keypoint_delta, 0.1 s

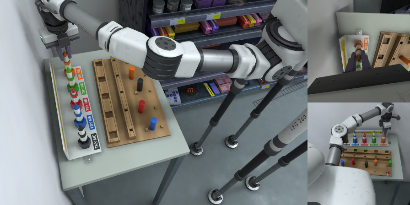R -242 660 630, 0 100 -1, 83 0 56, 16. Base. Camera 776, 9 82 56, 99 -11 0

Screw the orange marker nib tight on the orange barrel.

R499500500504500516500500484
